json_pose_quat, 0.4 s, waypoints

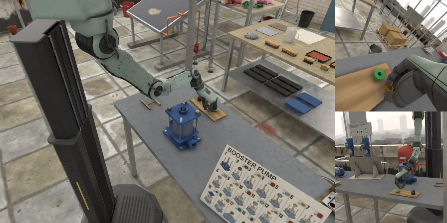R 558 422 50, 0 0 -100, 92 -40 0, 12, tips 19 40 148, 31 72 150, 8 70 149, -13 49 70. Base. Camera 381 -787 1049, -5 76 -65, 100 7 0
{"arm": {"position": [0.558, 0.422, 0.050], "rotation": [0.002, -0.836, -0.548, 0.000], "gripper": 0.012, "thumb": [0.019, 0.040, 0.148], "index": [0.031, 0.072, 0.150], "middle": [0.008, 0.070, 0.149], "ring": [-0.013, 0.049, 0.070]}, "base": [0.000, 0.000, 0.000]}

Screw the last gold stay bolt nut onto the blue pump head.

{"arm": {"position": [0.571, 0.386, 0.117], "rotation": [0.002, -0.813, -0.582, -0.001], "gripper": 0.000, "thumb": [0.021, 0.049, 0.146], "index": [0.030, 0.065, 0.148], "middle": [0.008, 0.067, 0.148], "ring": [-0.013, 0.052, 0.068]}}
